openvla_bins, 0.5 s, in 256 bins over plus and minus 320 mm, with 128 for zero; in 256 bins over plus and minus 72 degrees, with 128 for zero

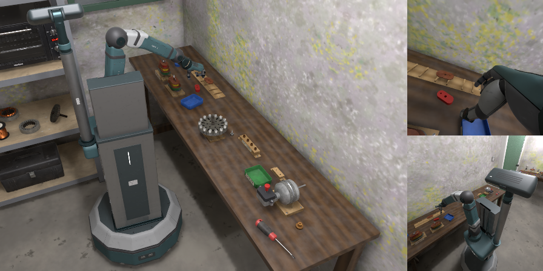R -42 -335 2180, -5 53 85, 98 -13 14, 44, tips 15 7 124, 15 87 125, 6 44 74. Base. Camera 2035, 0 -78 -63

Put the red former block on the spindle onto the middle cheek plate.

128 128 128 128 128 128 116 128 128 128 128 128 128 128 128 128 157 127 119
